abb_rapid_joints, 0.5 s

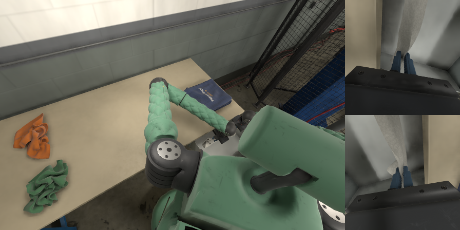R joints 78 45 -108 113 65 -61 -64, 666 -140 806, 11 13 -98, 64 75 17, 7. L joints 72 25 -107 121 57 -87 61, 521 -18 806, 11 13 -98, -64 -75 -17, 10. Torso joints 750. Base. Camera -87 214 1828, 56 10 -82, 30 -95 9
T_ROB_R: MoveAbsJ [77.6,45.0,-107.7,113.3,65.3,-60.6,-64.2], vmax, fine, tool0;
T_ROB_R: g_MoveTo 7.2;
T_ROB_L: MoveAbsJ [72.0,25.1,-106.9,120.6,57.4,-87.1,61.1], vmax, fine, tool0;
T_ROB_L: g_MoveTo 10.1;
Set_torso [750.0];
Set_base [0.0,0.0,0.0];

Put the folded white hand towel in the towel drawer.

T_ROB_R: MoveAbsJ [74.8,44.6,-108.2,111.4,62.0,-57.5,-64.3], vmax, fine, tool0;
T_ROB_R: g_MoveTo 6.3;
T_ROB_L: MoveAbsJ [70.2,24.1,-108.7,118.0,54.9,-86.1,61.5], vmax, fine, tool0;
T_ROB_L: g_MoveTo 5.9;
